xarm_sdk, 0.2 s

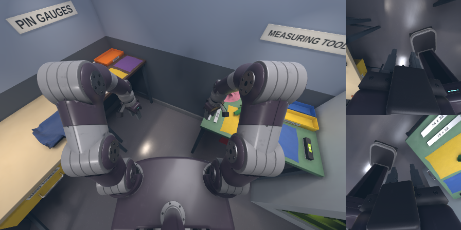R 401 -220 1013, 0 0 -100, 50 -86 0, 36. L 400 221 1014, 1 0 -100, -49 -87 0, 37. Base. Head 0 56. Camera 15 -3 1594, 56 0 -83, 0 -100 0
right.set_servo_cartesian([400.6, -219.8, 1013.2, 180.0, -0.1, 30.3])
right.set_gripper_position(328)
left.set_servo_cartesian([400.4, 220.8, 1014.0, -179.7, -0.5, -29.4])
left.set_gripper_position(336)
base.move(0.0, 0.0, 0.0)
head.move(0.1, 56.1)

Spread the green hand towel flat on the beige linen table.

right.set_servo_cartesian([400.5, -218.9, 1013.4, 179.9, 0.0, 30.3])
left.set_servo_cartesian([400.3, 221.8, 1013.9, -179.8, -0.7, -29.4])
base.move(-21.2, -51.1, -6.2)
